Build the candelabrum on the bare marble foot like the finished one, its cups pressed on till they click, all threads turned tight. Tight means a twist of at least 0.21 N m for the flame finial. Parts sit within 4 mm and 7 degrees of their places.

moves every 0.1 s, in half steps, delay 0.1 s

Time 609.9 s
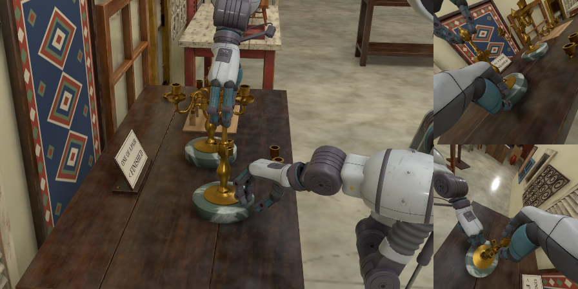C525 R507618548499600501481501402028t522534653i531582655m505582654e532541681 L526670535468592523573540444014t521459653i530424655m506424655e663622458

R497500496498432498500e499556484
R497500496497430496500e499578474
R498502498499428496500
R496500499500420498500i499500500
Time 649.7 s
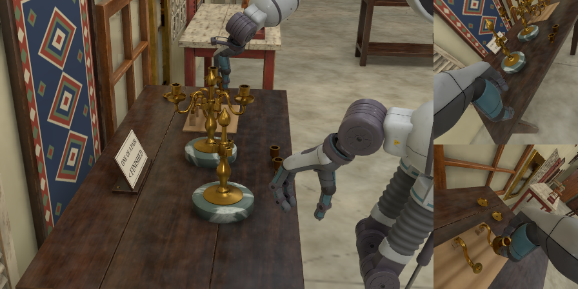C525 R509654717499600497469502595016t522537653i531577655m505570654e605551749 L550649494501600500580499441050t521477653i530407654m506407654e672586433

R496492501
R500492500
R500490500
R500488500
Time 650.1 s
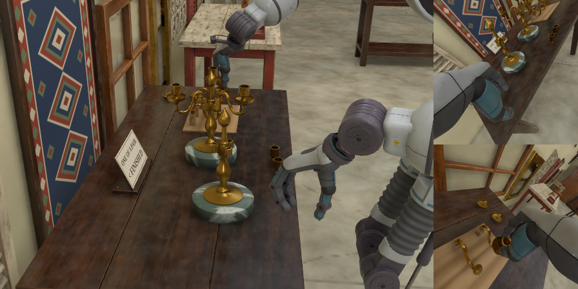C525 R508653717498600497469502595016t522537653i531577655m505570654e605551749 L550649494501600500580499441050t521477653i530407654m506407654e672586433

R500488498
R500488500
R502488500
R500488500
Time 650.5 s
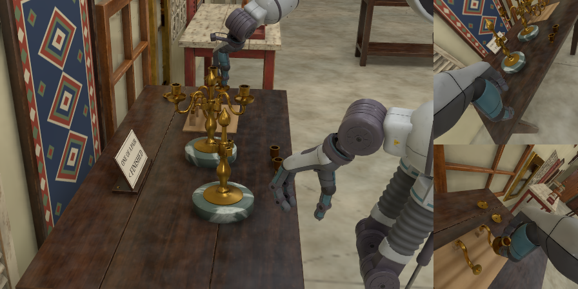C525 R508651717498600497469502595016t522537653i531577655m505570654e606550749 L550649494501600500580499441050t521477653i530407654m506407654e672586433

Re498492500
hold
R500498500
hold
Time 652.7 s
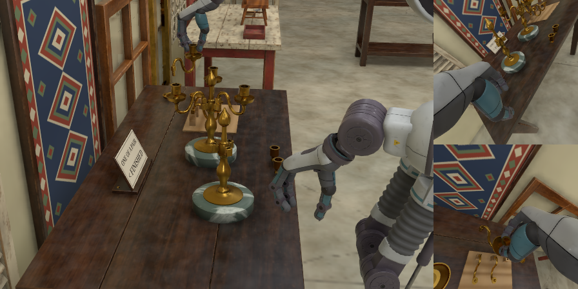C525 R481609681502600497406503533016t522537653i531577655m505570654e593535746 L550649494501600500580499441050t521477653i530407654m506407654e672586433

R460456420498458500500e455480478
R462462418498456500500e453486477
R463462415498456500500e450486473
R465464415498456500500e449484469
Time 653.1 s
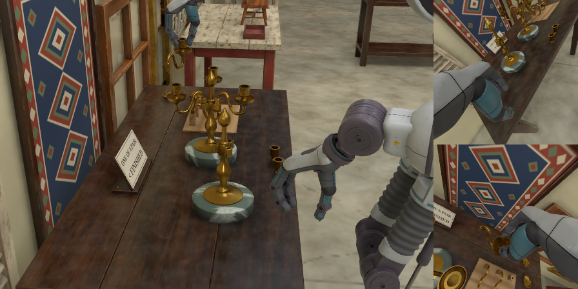C525 R474602667503600497400503508016t522537653i531577655m505570654e585532742 L550649494501600500580499441050t521477653i530407654m506407654e672586433

R469468412498458500500e449486467
R470472410498458500500e446490464
R472474408498456500500e446492462
R475476405498456500500e445494458
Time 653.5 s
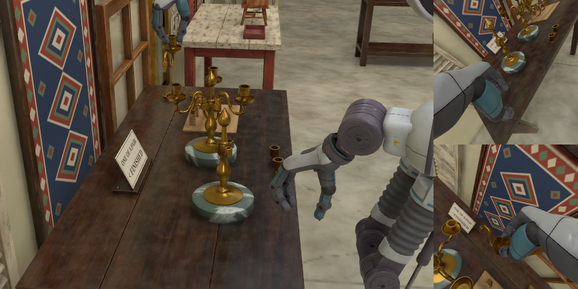C525 R467596650503600498402503478016t522537653i531577655m505570654e575529735 L550649494501600500580499441050t521477653i530407654m506407654e672586433

R478478407498458500500e444496454
R481486404498458500500e442502452
R483490403498456500500e441506448
R485494401498456500500e442510444
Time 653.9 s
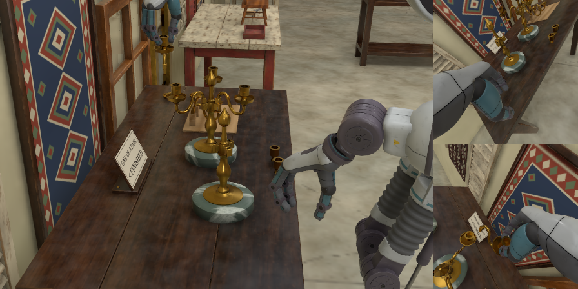C525 R462592628504600499415503447016t522537653i531577655m505570654e560529723 L550649494501600500580499441050t521477653i530407654m506407654e672586433

R487492403498456500500e444510442
R493502402498458498500e443518438
R497508401498458498500e445524435
R499504400498458500500e448522431
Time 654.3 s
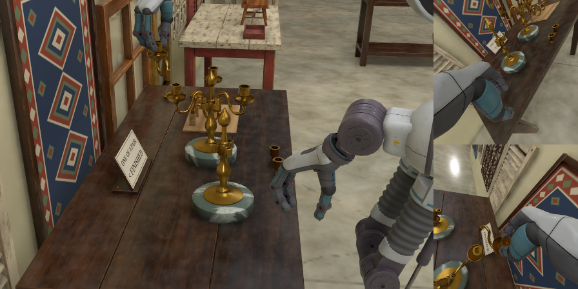C525 R460591611504600500433503426016t522537653i531577655m505570654e551531714 L550649494501600500580499441050t521477653i530407654m506407654e672586433

R501508402500456500500e449524428
R508520403500456498500e451532424
R510522402500456498500e453532424
R512520404498458500500e458530421
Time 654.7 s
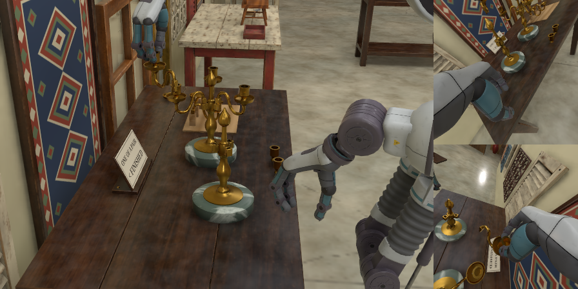C525 R461594592505600501458503410016t522537653i531577655m505570654e541536700 L550649494501600500580499441050t521477653i530407654m506407654e672586433

R515526408498458500500e460532420
R519530409498458500500e464534417
R523534410500456498500e467536415
R528538413500456498500e471536412
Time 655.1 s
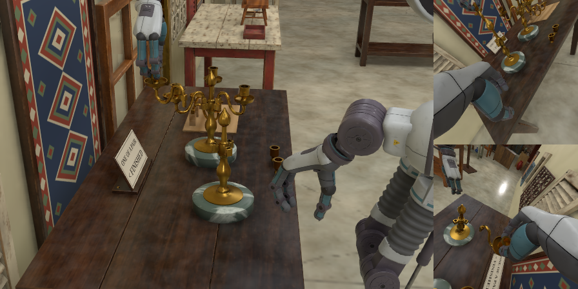C525 R463599573504600502486503401016t522537653i531577655m505570654e533542684 L550649494501600500580499441050t521477653i530407654m506407654e672586433

R531540419500458500500e475534415
R533542428500462500500e481532424
R533540441500466500500e487530435
R527530462500474498500t504527491i498480493e491522455
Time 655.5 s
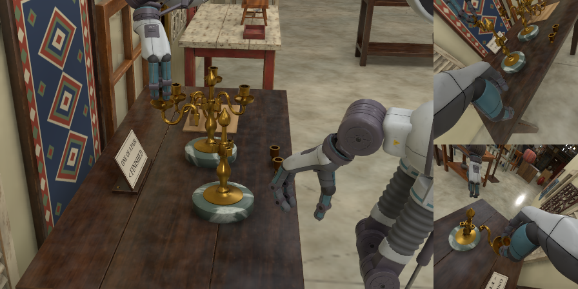C525 R469607556503600503515503401016t522537653i531577655m505570654e528549667 L550649494501600500580499441050t521477653i530407654m506407654e672586433

R518520478500484500500
R509510494500492500500
hold
hold
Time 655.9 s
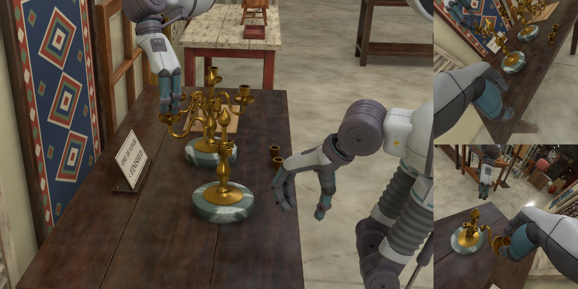C525 R473613551503600504529503404016t522537653i529578655m505569654e527553661 L550649494501600500580499441050t521477653i530407654m506407654e672586433

R500498500
hold
hold
hold
R516500497500496500500
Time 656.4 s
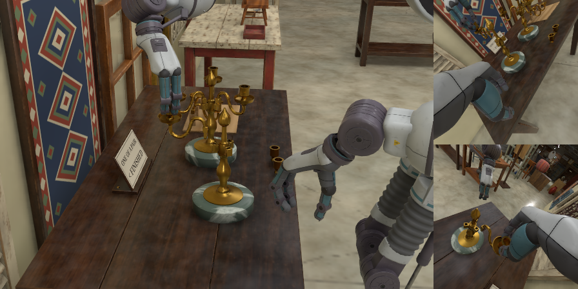C525 R473612551503600504529503404016t522537653i529578655m505569654e527553661 L550649494501600500580499441050t521477653i530407654m506407654e672586433

R529502494500492500500
R531504494500490500500
R522506496
R512504498500496500500
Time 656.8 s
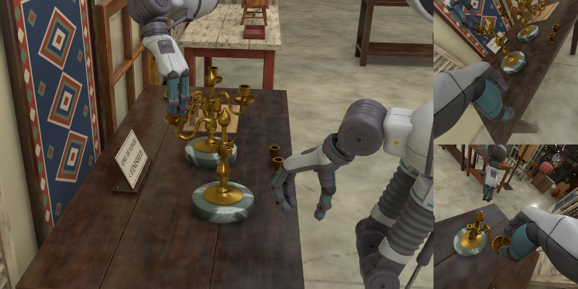C525 R478613550502600504533503406016t523537653i529578655m505569654e527554662 L550649494501600500580499441050t521477653i530407654m506407654e672586433

R506502499
hold
Rt502527491m502492497
hold
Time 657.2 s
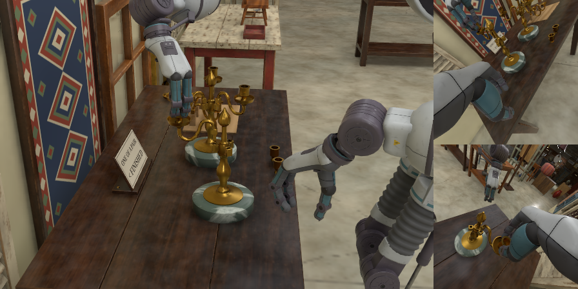C525 R479614550502600504534503406016t523537653i529578655m505569654e527554662 L550649494501600500580499441050t521477653i530407654m506407654e672586433

hold
hold
hold
R498500500498500500500
R496502501
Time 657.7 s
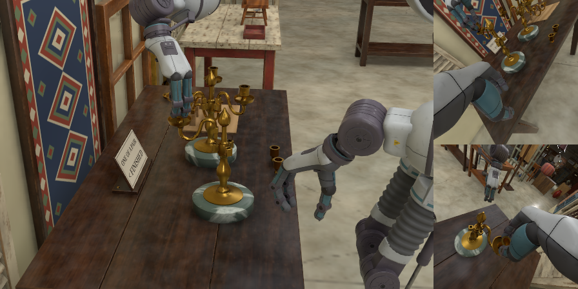C525 R478614550502600504534503406016t523537653i530578655m506570655e528554662 L550649494501600500580499441050t521477653i530407654m506407654e672586433

R496504501498500500500
R498506500
R500508500
R500510500
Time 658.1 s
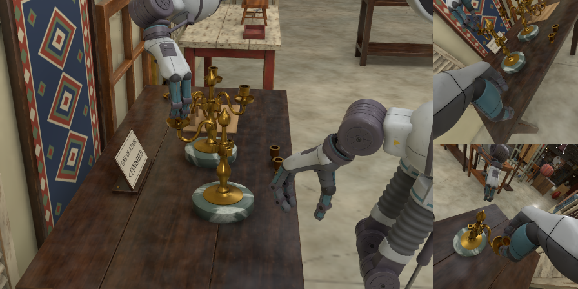C525 R478616550502600503534502406016t523537653i530578655m506570655e528556662 L550649494501600500580499441050t521477653i530407654m506407654e672586433

R500508500
R500508500e500500500
R500510500
R500510500
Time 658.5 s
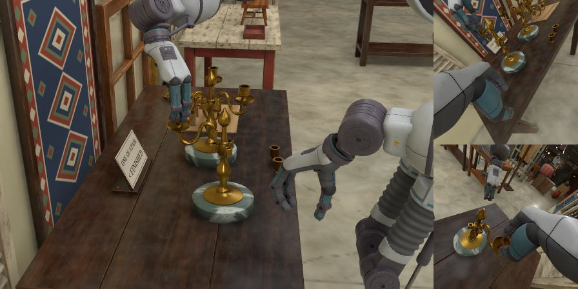C525 R478617550502600503534502406016t523537653i530578655m506570655e528556662 L550649494501600500580499441050t521477653i530407654m506407654e672586433

R502510500
R502510500
R502512500
R500498500
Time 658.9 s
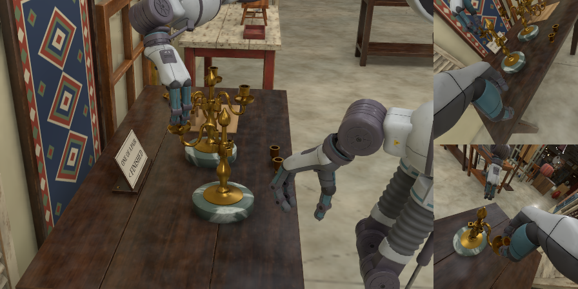C525 R478619550502600503534502406016t522537653i530578655m506570655e528557662 L550649494501600500580499441050t521477653i530407654m506407654e672586433

Rt501527491i499480493m500492496
hold
hold
hold
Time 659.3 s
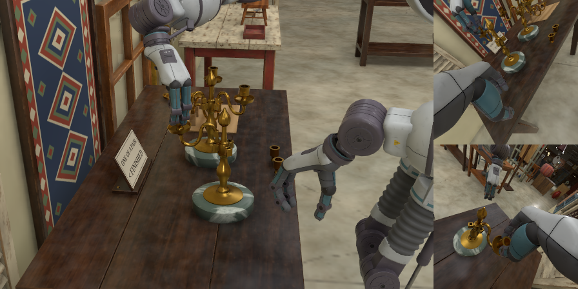C525 R478619550502600503534502406016t522537653i529578655m505570655e528557661 L550649494501600500580499441050t521477653i530407654m506407654e672586433

hold
R500492502
R500484502
R500478500
R500480500
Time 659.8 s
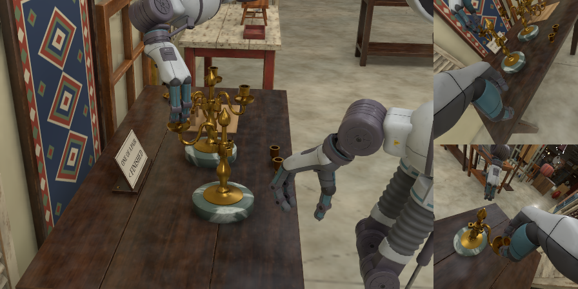C525 R478617550502600503534502406016t522537653i529578655m505570655e528557662 L550649494501600500580499441050t521477653i530407654m506407654e672586433

R500486500
hold
hold
hold
R504496499498502502500
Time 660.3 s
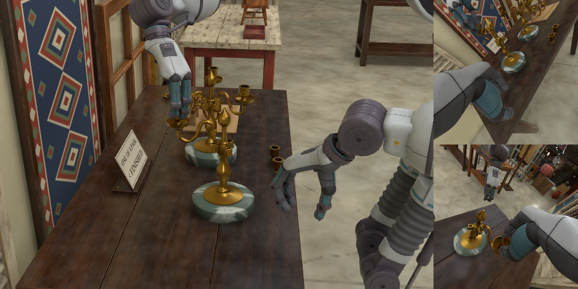C525 R478615550502600503534502406016t522537653i529578655m505570655e528556662 L550649494501600500580499441050t521477653i530407654m506407654e672586433

R506494499
R504496501498502502500
hold
hold
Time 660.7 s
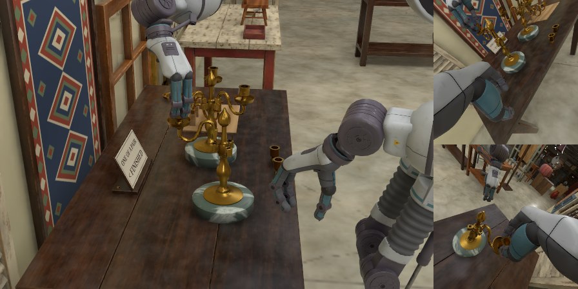C525 R479615550500600502533502406016t522537653i529578655m505570655e528556664 L550649494501600500580499441050t521477653i530407654m506407654e672586433

hold
hold
hold
R498500500
R496504501
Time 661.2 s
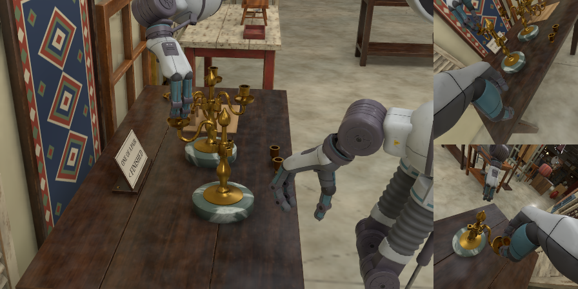C525 R478615550500600502533502406016t522537653i529578655m505570655e528556664 L550649494501600500580499441050t521477653i530407654m506407654e672586433

R496508501
R500510500
R500512500
R502512500
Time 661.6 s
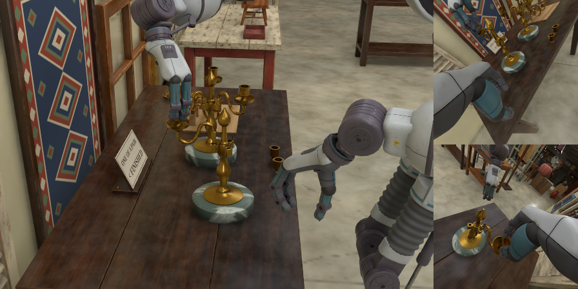C525 R478617550500600502533502406016t522537653i529578655m505570655e528557663 L550649494501600500580499441050t521477653i530407654m506407654e672586433

R500510500
R500510500
R500510500
R500510500e500502500
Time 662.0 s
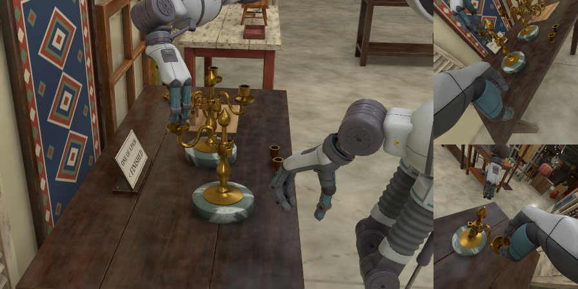C525 R478619550500600502533502406016t522537653i529578655m505570655e528558663 L550649494501600500580499441050t521477653i530407654m506407654e672586433

R500508500t500527491m501492496
R500506500
hold
hold
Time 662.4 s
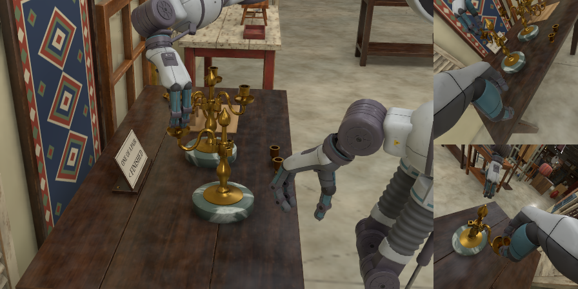C525 R478621550500600502533502406016t521537653i529578655m505570655e529559663 L550649494501600500580499441050t521477653i530407654m506407654e672586433

hold
R500500500500502500500t500514496i500490497m501496498
Rt501500500i500499500m500499500
R500500500500500500500t500499500i500501500m500501500
R502496500500496500500
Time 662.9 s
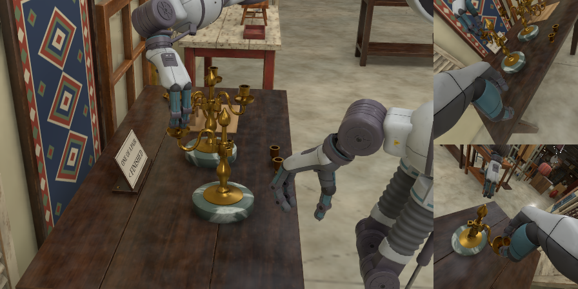C525 R478621550500600502532501405019t522535653i530578655m505570655e529559663 L550649494501600500580499441050t521477653i530407654m506407654e672586433

R502480500t499500500i500501500m500501500
R500458502500502500500i500501500m500502500e498474509
R492428520500510500500t500496499i500504499m500506499e499456529
R484414544500518500500t500493499i500507499m501513499e506450550
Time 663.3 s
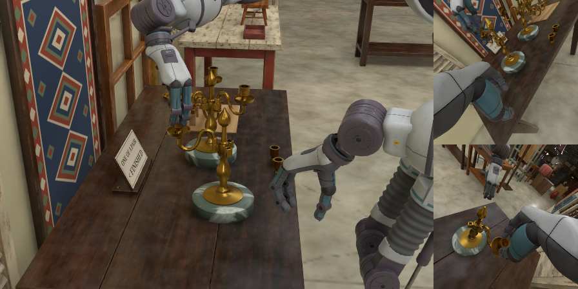C525 R478616550500600502532501405022t521534653i529580655m505572655e528555665 L550649494501600500580499441050t521477653i530407654m506407654e672586433

R474428578498522500500t500491500i500509500m500516500e514460575
R469456602498524500500t500490500i500510500m500515500e525474585
R466482617500526498500t500490500i500510500m500512500e532488592
R466494619500526498500t500489500i500511500m500511500e535494587
